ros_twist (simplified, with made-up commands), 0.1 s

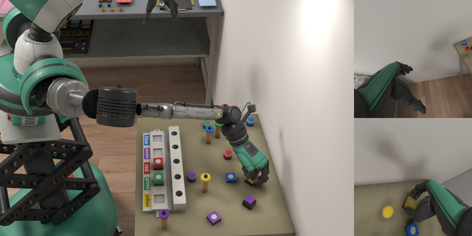R 565 -591 30, 1 -2 -100, 38 -93 2, 24, tips 15 26 124, 24 65 125, 7 65 125, -11 43 56, -22 42 51. L 511 -14 287, 0 0 -100, -100 0 0, 96, tips 15 12 123, 21 -106 124, 4 -106 125, -13 -107 122, -28 -104 102. Base. Camera 27 -1178 960, 32 67 -67, 91 -42 1

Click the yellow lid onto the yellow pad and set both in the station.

right_twist: {linear: {x: -0.013, y: -0.006, z: 0.067}, angular: {x: 0.00, y: 0.00, z: 0.00}}
right_gripper: {position: 0.009}
right_thumb: {thumb_x: 0.001, thumb_y: -0.019, thumb_z: 0.010}
right_index: {index_x: 0.007, index_y: 0.014, index_z: 0.011}
right_middle: {middle_x: 0.005, middle_y: 0.013, middle_z: 0.012}
right_ring: {ring_x: 0.000, ring_y: 0.000, ring_z: 0.000}
right_little: {little_x: 0.000, little_y: 0.000, little_z: 0.000}
left_twist: {linear: {x: 0.000, y: 0.000, z: 0.000}, angular: {x: 0.00, y: 0.00, z: 0.00}}
left_gripper: {position: 0.096}
left_thumb: {thumb_x: 0.000, thumb_y: 0.000, thumb_z: 0.000}
left_index: {index_x: 0.000, index_y: 0.000, index_z: 0.000}
left_middle: {middle_x: 0.000, middle_y: 0.000, middle_z: 0.000}
left_ring: {ring_x: 0.000, ring_y: 0.000, ring_z: 0.000}
left_little: {little_x: 0.000, little_y: 0.000, little_z: 0.000}
cmd_vel: {linear: {x: 0.000, y: 0.000}, angular: {z: 0.00}}
